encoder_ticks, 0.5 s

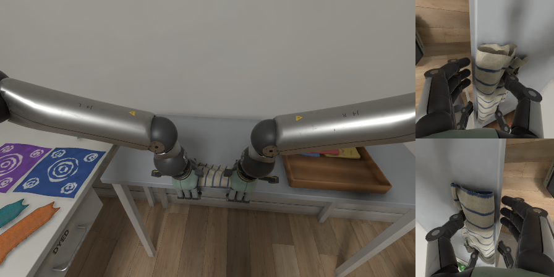R joints 106 22 -118 111 -56 -17 -5, 554 -49 0, 39 12 -91, -92 0 -39, 61, tips 0 -41 145, 23 38 146, 0 37 146, -23 38 146. L joints 106 30 -119 116 -55 -20 -10, 549 92 1, 41 -12 -90, 91 -1 42, 56, tips 0 39 145, 23 -35 147, 0 -35 147, -23 -35 147. Torso joints 618. Base. Camera 139 8 554, 75 7 -66, 9 -100 0
3253,2294,700,3313,1416,1859,1987,61,0,-41,145,23,38,146,0,37,146,-23,38,146,3251,2385,696,3371,1422,1815,1934,56,0,39,145,23,-35,147,0,-35,147,-23,-35,147,618,0,0,2048

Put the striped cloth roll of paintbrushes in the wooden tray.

3255,2295,701,3326,1413,1849,1998,56,0,-40,145,23,37,146,0,36,146,-23,36,146,3262,2382,683,3386,1428,1804,1948,51,0,35,145,23,-34,147,0,-33,146,-23,-33,146,618,0,0,2048
